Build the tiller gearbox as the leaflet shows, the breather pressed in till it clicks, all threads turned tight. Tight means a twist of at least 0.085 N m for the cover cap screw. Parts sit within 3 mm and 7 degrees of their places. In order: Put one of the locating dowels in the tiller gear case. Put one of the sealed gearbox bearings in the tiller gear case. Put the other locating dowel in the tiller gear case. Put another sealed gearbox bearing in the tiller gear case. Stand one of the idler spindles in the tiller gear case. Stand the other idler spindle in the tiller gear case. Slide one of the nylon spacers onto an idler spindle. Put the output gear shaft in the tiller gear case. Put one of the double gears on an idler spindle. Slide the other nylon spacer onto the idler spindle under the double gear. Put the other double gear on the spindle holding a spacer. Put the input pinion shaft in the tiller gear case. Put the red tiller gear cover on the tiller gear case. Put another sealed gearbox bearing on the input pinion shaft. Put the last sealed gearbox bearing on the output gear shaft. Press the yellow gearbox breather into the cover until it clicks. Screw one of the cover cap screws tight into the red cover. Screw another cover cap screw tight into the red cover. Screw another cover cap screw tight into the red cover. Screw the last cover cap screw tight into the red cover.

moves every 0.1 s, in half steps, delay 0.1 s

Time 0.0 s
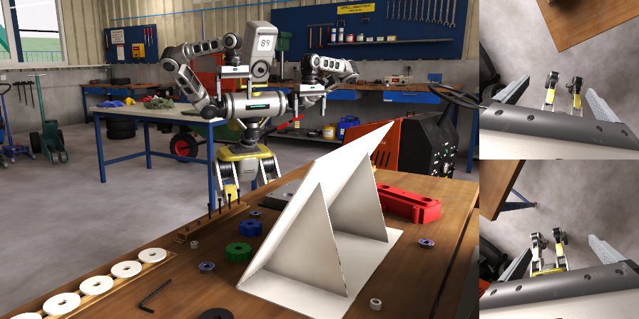C515 R496542635500600500405500470110e432503666 L572562652500600500405500470110e623520701

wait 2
R500502500e498496499 L500502500e503496499
Re497490497 Le504492499
Re495484496 Le505486498
Re493480495 Le505482498
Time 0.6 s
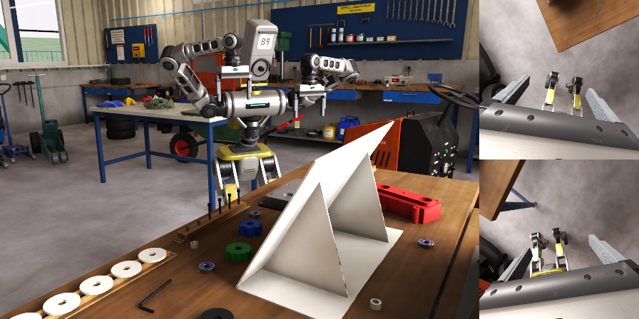C515 R496542635500600500405500470110e432501665 L572562652500600500405500470110e624518701

Re491476495 Le507480498
Re492474493 Le508478496
Re492470493 L500502500e508476496
Re493470491 Le508474496
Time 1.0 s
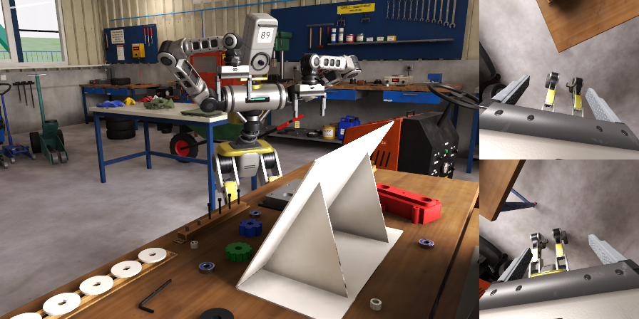C515 R496542635500600500405500470110e430495664 L572562652500600500405500470110e625513700

Re493470491 Le506474496
Re494470492 Le506474496
Re496470492 L500500500e506476496
Re496474494 Le504480495
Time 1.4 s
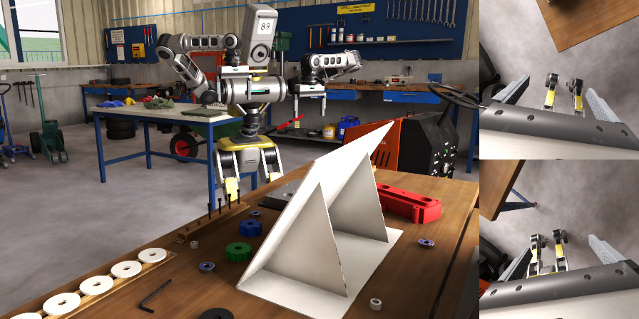C515 R496542635500600500405500470110e429488662 L572562652500600500405500470110e626508699

Re498478495 L500498500e503482497
R500498500e498482495 Le503486497
Re499488497
hold
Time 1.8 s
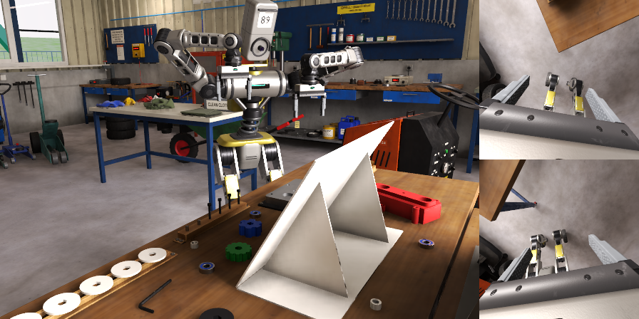C515 R496542635500600500405500470110e429484661 L572562652500600500405500470110e627505699

hold
L500498500
hold
hold
R485508501500506500460e482514496 L514500509500498500500
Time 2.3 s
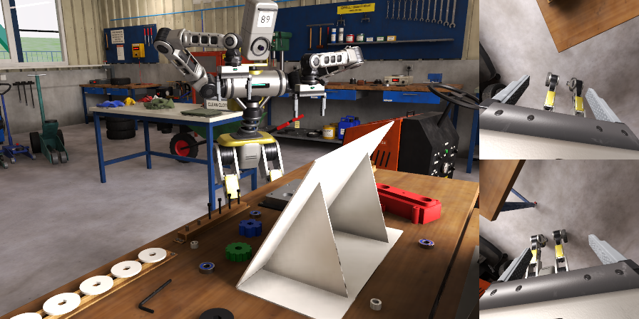C515 R496542635500600500405500470110e429484661 L572562652500600500405500470110e627505699

R466518501500514500460e462534495 L533500520500496500500
R438532501500524500460e439558499 L558500535500494500500
R419542501500534500460e423578509 L577498546500492500500
R408546501500538500477e419586520 L587498554500490500500
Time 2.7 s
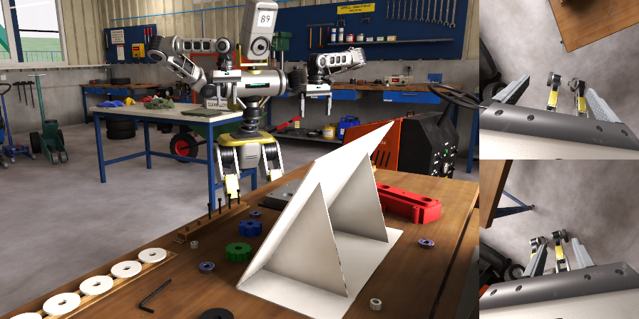C515 R484549635500600500401500487030e416496661 L583562659500600500406500466110e635507710

R406548503500538500500 L588500557500488500500
R406548503500538500500e433592540 L591500556501488498500
R406548503501538503500 L591500556501490498500
R406548501501538503500 L586500552503490499500
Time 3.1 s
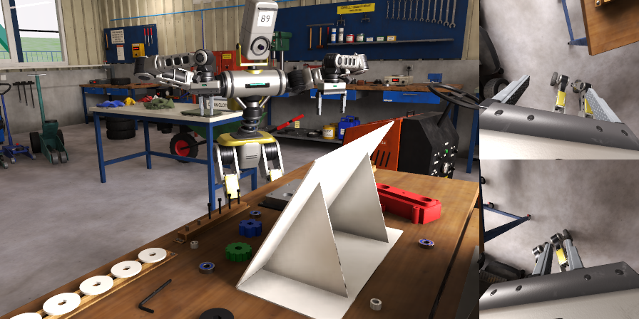C515 R464559635501600500401501515026e401516670 L603562671500600499409500459110e643515731

R406548501499538502500 L576500548502490501500
R406550503500538500500 L559500536500492500500
R406550503502538501500 L540498525501496498500
R404548500501538503500e483564566 L523498512501498498500
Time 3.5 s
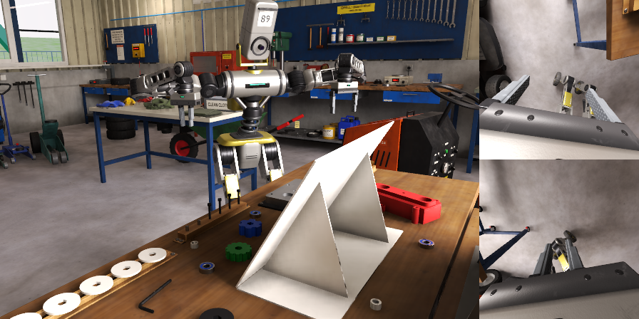C515 R444570636501600500410501543026e393536683 L616562679499600500411499454110e644522744

R405548498499538502500e489544566 L513500507
R408546501499536502500e492526565
R415542502499534502500e492512559
R434532500499526502500e496504541
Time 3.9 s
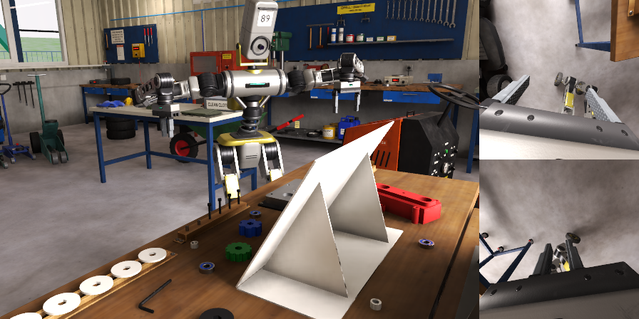C515 R424580636501600500424500565026e391543698 L617562680500600500412500453110e644523745

R456522499499518502500e498502525
R475512500500510500500
R487508500
R496500499500502500500
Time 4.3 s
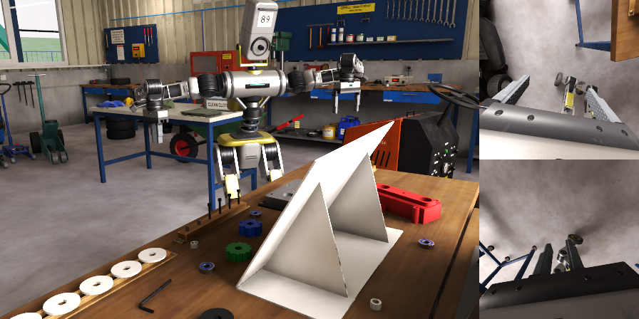C515 R418583636501600500431500572026e391543701 L617562680500600500412500453110e644523745

hold
R500500500
hold
B500500499
B500500492
B500500480
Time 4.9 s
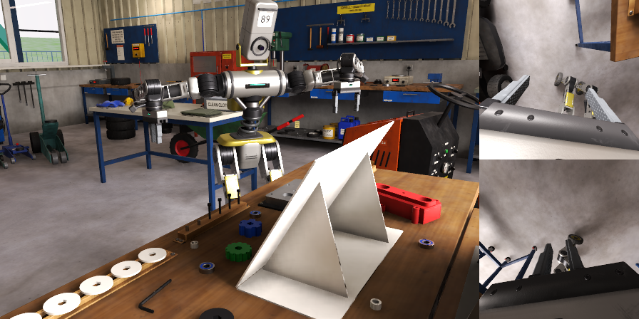C515 R417583636500600500431500573026e391543702 L617562680500600500411500453110e644523744

B500500465
R497500501 L499500497 B500500452
B500500441
B500500433
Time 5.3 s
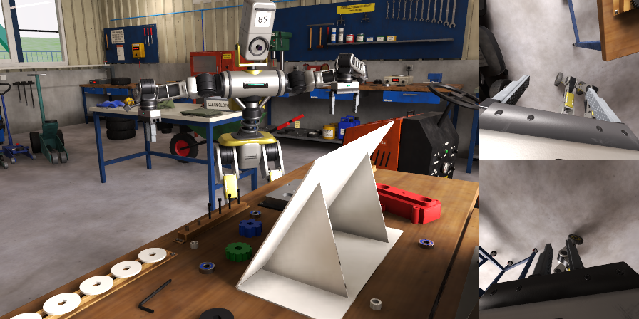C515 R406583648500600500440500580026e387543719 L610562668500600500407500464110e644523726

B500500427
B500500426
R499500502 B500500428
B500500432
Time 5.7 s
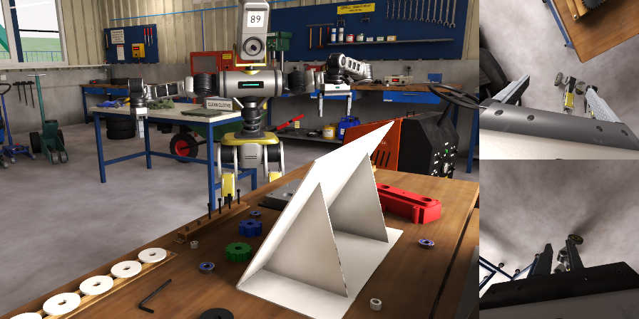C515 R390583673500600500459500591026e387543747 L593562649500600500401500485110e640523698

B500500440
R501500498 B500500450
B500500463
B500500477
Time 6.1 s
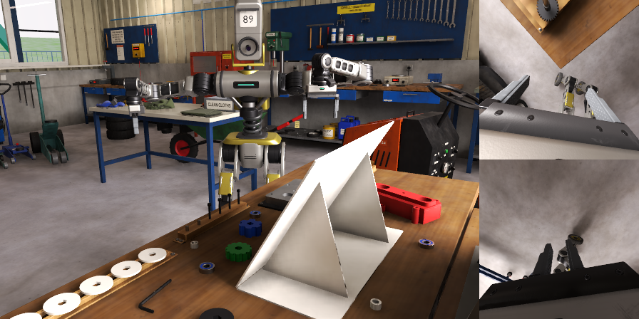C515 R382583695500600500475500597026e391543767 L578562636500600500400500502110e632523679

R501500498
R501500496 L502500501 B505500499
B513500501
B522500500
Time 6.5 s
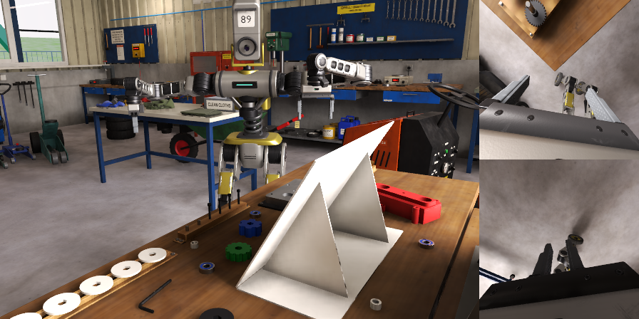C515 R381583697500600500477500597026e391543766 L575562634500600500400500504110e631523675

B530500499
R500500500 B537500499
B544500499
B551500499
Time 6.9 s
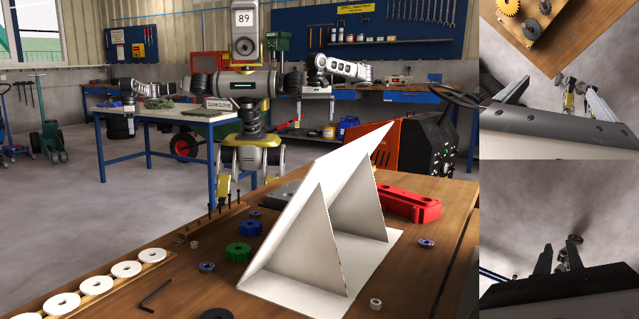C515 R378583684500600500477500597026e387543751 L572562620500600500400500505110e628523660

B557500499
B562500500
B566500500
B568500499
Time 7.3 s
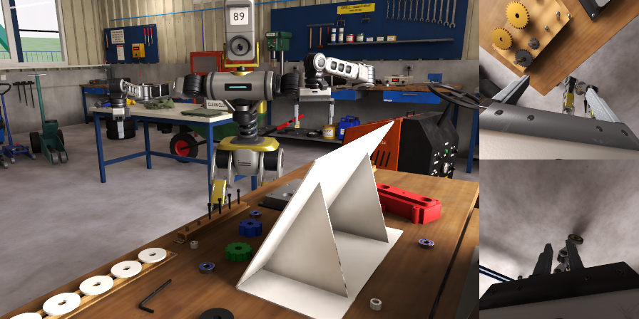C515 R372583660500600500477500597026e381543726 L566562596500600500400500505110e621523634

B570500499
B571500499
B571500500
L500500500 B569500499
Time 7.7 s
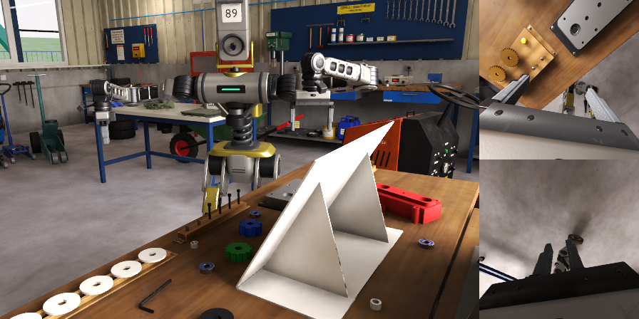C515 R365583630500600500478500598026e374543696 L559562566500600500400500505110e614523604

B567500499
B564500499
B560500500
B554500500
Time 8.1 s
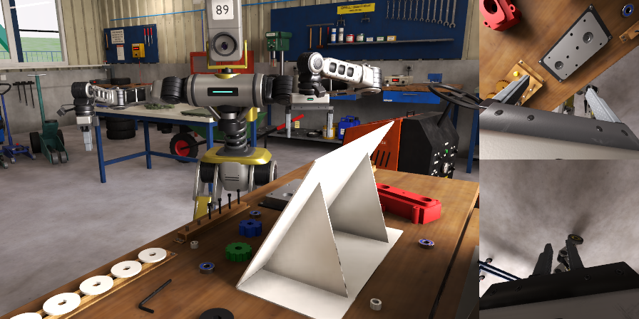C515 R358583603500600500478500598026e368543670 L552562538500600500400500505110e608523577

B548500500
B541500499
B534500499
B527500500
